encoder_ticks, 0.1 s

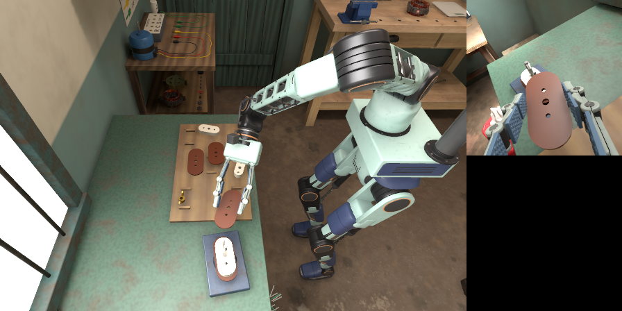R joints -42 59 -48 118 -65 -86 -147, 513 236 137, 25 79 -56, 94 -33 -3, 57. Torso joints 411. Base. Camera 533 640 814, -4 -65 -76, -100 2 3
1569,2723,1505,3395,1306,1070,376,57,411,0,0,2048

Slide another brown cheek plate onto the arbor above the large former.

1580,2746,1497,3323,1232,1022,373,45,412,0,0,2048
